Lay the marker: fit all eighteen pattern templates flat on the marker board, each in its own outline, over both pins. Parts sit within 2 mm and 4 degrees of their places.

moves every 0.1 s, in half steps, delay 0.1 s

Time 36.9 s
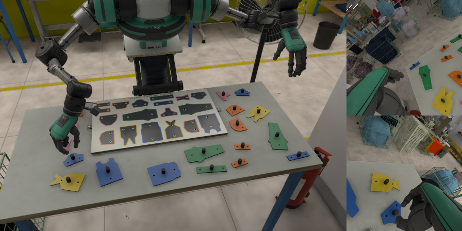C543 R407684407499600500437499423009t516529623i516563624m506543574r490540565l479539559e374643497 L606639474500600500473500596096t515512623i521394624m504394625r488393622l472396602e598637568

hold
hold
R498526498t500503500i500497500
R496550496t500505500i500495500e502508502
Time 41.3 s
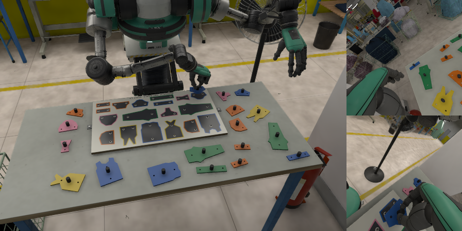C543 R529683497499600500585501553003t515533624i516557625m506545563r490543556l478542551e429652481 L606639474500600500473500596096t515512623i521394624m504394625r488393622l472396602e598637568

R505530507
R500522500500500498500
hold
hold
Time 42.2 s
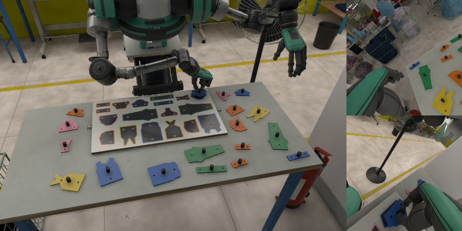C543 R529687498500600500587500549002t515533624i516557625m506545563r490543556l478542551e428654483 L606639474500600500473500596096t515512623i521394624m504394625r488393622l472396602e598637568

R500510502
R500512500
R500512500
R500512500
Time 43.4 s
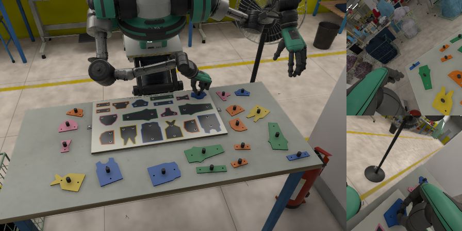C543 R529691498500600500587500549004t515532624i517558626m506545563r490543556l478542551e427655484 L606639474500600500473500596096t515512623i521394624m504394625r488393622l472396602e598637568

Rt500498500i499502500
R500496500t500497500i499503500
R500478500t500496500i499507500m500500503r500499502l500500502
R502458498t500498500m500499506r500498506l500499504
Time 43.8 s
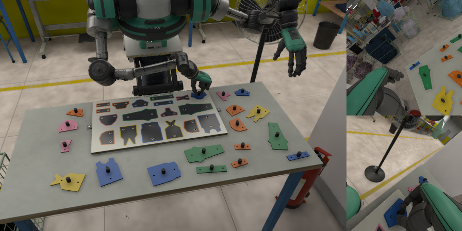C543 R529689498499600500587501549009t515529624i515562626m506545564r490543556l478542551e428655483 L606639474500600500473500596096t515512623i521394624m504394625r488393622l472396602e598637568

R513452493500506500500t500499500m500499504r500498504l501498506
R530458483500516500500m500499506r500498507l501499504
R558476464500530500500m500499505l500500503
R584490449500544500500m500500505r500499504l500500502
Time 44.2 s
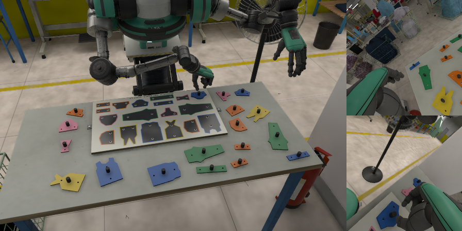C543 R533682495500600500591500542012t515528624i515566626m506544570r490540563l478540557e433652482 L606639474500600500473500596096t515512623i521394624m504394625r488393622l472396602e598637568

R597498443500550500500r500500502e574476503
R601498441498552500500m500500502e575454495
R601500441498552500500l501499501e576434491
R597504443498550498500e577424495
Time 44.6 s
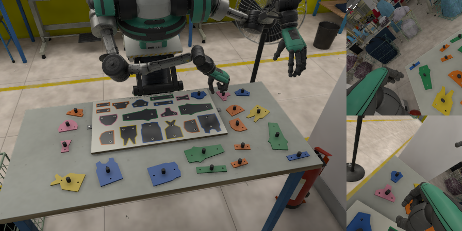C543 R555681482498600501600502504012t515528624i515566626m506543574r490540566l478540559e449643481 L606639474500600500473500596096t515512623i521394624m504394625r488393622l472396602e598637568

R574522454498540498500e562440503
R548538469498526498500e541470509
R522532484498514498500e519494508
R507514495
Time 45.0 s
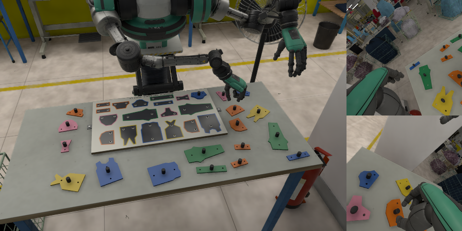C543 R566686476499600501599501484012t515528624i515566626m506543574r490540566l479539559e459635483 L606639474500600500473500596096t515512623i521394624m504394625r488393622l472396602e598637568

hold
hold
R502522500t500502501i500496500
R504540498t500504501i501494500
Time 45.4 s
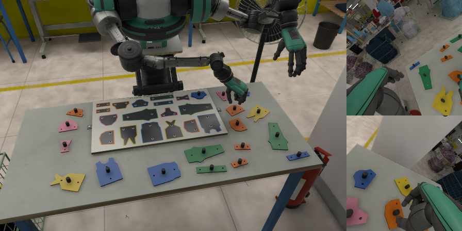C543 R566687475500600500599500483012t515528624i515566626m506543574r490540566l479539559e459636483 L606639474500600500473500596096t515512623i521394624m504394625r488393622l472396602e598637568

R504538500500500498500t500505500i501493500
R502518500t500506500i501493500
Rt500506500i501494500
R498502500t500503500i500495500
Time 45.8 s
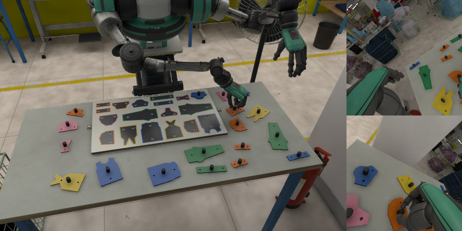C543 R567693475501600500599499483003t515533625i516559626m506543574r490540566l479539559e459638484 L606639474500600500473500596096t515512623i521394624m504394625r488393622l472396602e598637568

Rt500504498i500494498
Rt501508497i501490496m500500497r500500498l500500498
Rt501511496i502489495r500500497
Rt501513496i502489496m500500497l501500497
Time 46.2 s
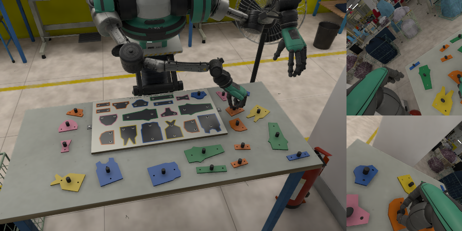C543 R567693475500600500599500483001t515534624i516557625m506543572r490540564l479539557e459638484 L606639474500600500473500596096t515512623i521394624m504394625r488393622l472396602e598637568

R500496500m500500497r500500497
R500474500t501511497m500500497r500500497l501501498
R498450500m500500497l500500498
R485438494500496500500m500500497r500500497l500500498e483458472
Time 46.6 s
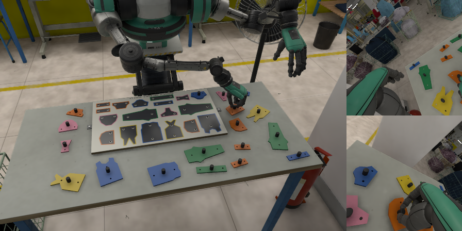C543 R567689475501600500599499483001t515534624i516557626m507543569r490540561l479540555e459637483 L606639474500600500473500596096t515512623i521394624m504394625r488393622l472396602e598637568

R463442488500490500500e464454462
R427460473500480502500m500500497r500501497l500501498e429474456
R395480466500472502500e400498456
R378494458502468500500m500500497l500501498e386508463
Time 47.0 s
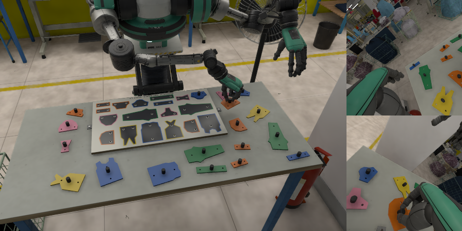C543 R551680470500600499600500498001t515534624i516557626m507544565r490541558l479540552e446631475 L606639474500600500473500596096t515512623i521394624m504394625r488393622l472396602e598637568

R374498455502468500500
R376500457502468502500m500501498r500501499l500501499
R376500459500468502500
R376502459502466502500
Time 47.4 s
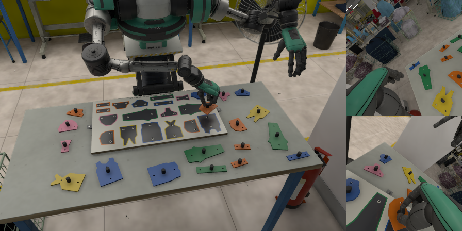C543 R525680461500600499598500520002t515534624i516557626m507545563r490541557l478541551e424633471 L606639474500600500473500596096t515512623i521394624m504394625r488393622l472396602e598637568

R374502457502466502500t502511497r499501499
R376500455502466500500
R376502457500466500500
R376502457500466502500
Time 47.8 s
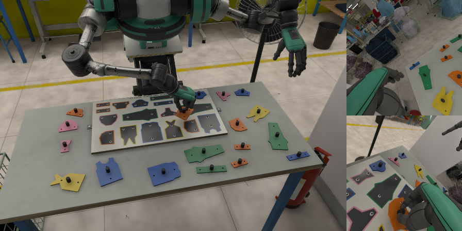C543 R500680453501600499590500543002t515534624i516557626m507545563r490542556l478541551e406634474 L606639474500600500473500596096t515512623i521394624m504394625r488393622l472396602e598637568

R376502459502468502500
R376500457502468502500
R374502457502468502500e452486515
R374502457500466502500e458482511
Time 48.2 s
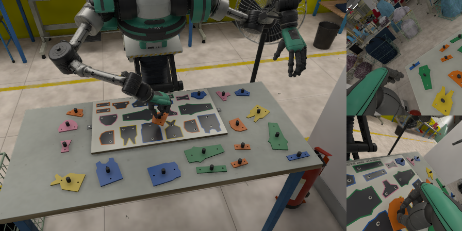C543 R475680445500600500579500562002t515534624i516557626m507545563r490542556l478541551e395633477 L606639474500600500473500596096t515512623i521394624m504394625r488393622l472396602e598637568

R374500457500466502500e465484510
R376502457502466502500e473484509
R376500457502468502500e477478505
R376500457500468502500e481476504
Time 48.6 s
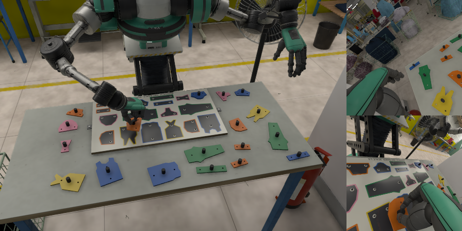C543 R454680438500600500565500576002t515534624i516557626m507545563r490542556l478541551e388629479 L606639474500600500473500596096t515512623i521394624m504394625r488393622l472396602e598637568

R380504460500468502500e488482501
R407512469500474500500
R440522481502484502500
R471530491500492502500
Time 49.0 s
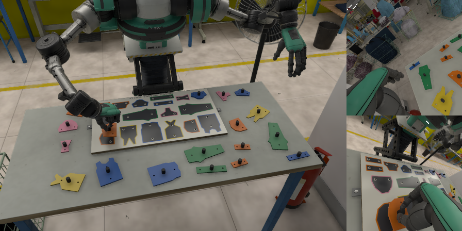C543 R435682431501600500551500586002t515534624i516557626m507545563r490542556l478541551e386627479 L605639474500600500473500596096t515512623i521394624m504394625r488393622l472396602e598637568

R490532497
R498522500
hold
hold
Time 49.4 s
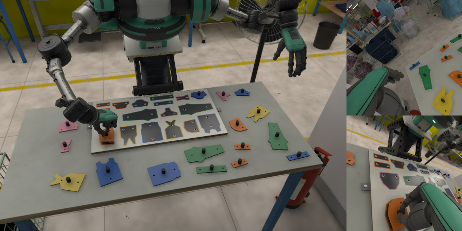C543 R433686431500600499549500587002t515534624i516557626m507545563r490542556l478541551e387629479 L606639474500600500473500596096t515512623i521394624m504394625r488393622l472396602e598637568

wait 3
R498502500
R498506500
R500510502
R500512502
R500512500
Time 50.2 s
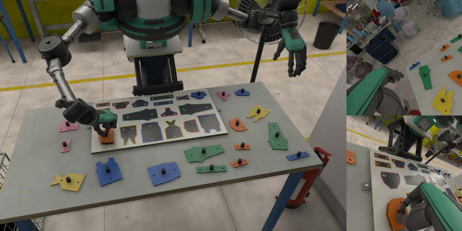C543 R433688431500600499549500587002t515534624i516557626m507545563r490542556l478541551e387629479 L606639474500600500473500596096t515512623i521394624m504394625r488393622l472396602e598637568

R500510500
R500506500
hold
hold
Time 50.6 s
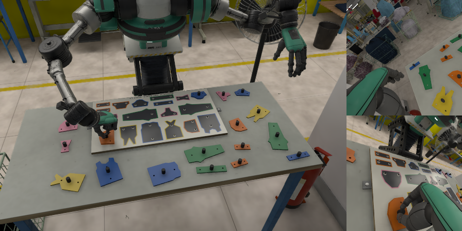C543 R433690431500600500549500587002t515534624i516557626m507545563r490542556l478541551e388630479 L606639474500600500473500596096t515512623i521394624m504394625r488393622l472396602e598637568

R500502500t501509497i501491497r500501500
Rt500503499i500497499
Rt500499500i500501500r500499500
Rt500499500i500501500r500499500
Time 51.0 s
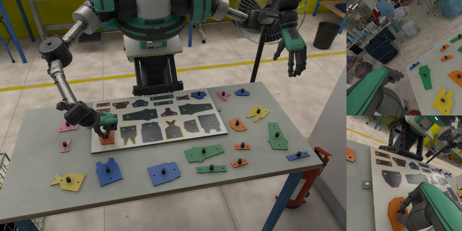C543 R433690431500600499549500587004t515532624i516559626m507545563r490542556l478541551e388630479 L606639474500600500473500596096t515512623i521394624m504394625r488393622l472396602e598637568

Rt500498500i500502500
R500498500t500498500i500502500
R500478500t500495500i499506500m500500501r500500501l500500501
R496458500i499507500m500500504r500499504
R480454496t500497500m500499504l501498505
R457466491i500502500m500499508r500499507l500499503
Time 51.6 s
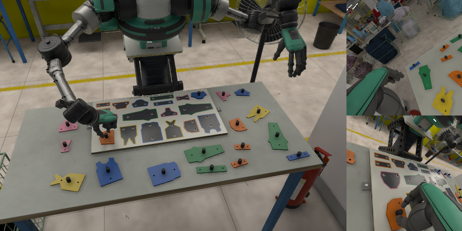C543 R432684431500600499549501587012t515528624i515566626m507544566r490541559l478541553e386628480 L606639474500600500473500596096t515512623i521394624m504394625r488393622l472396602e598637568

R418482480l501497504
R381494470m499501504r500500504l501498503e481480506
R361500466m499500502r500500502l501499503
R363502466m500500502
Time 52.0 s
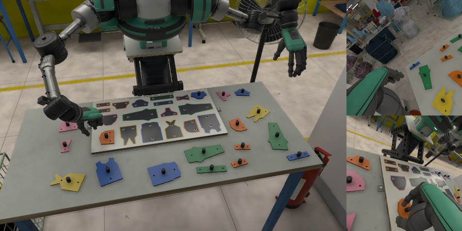C543 R414682426500600499550500587013t515527624i515566626m506544572r490540565l479538557e383625481 L606639474500600500473500596096t515512623i521394624m504394625r488393622l472396602e598637568

R396518476m500500502r500500501
R435532484l500501501
R471528493m500500501
R490512497
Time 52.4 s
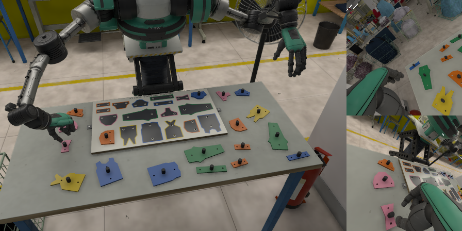C543 R395686422501600500550500587013t515527624i515566626m506544574r490540566l479539559e386625479 L606639474500600500473500596096t515512623i521394624m504394625r488393622l472396602e598637568

hold
hold
R502520500t500503500i500496500
R500538500t500505500i500493500
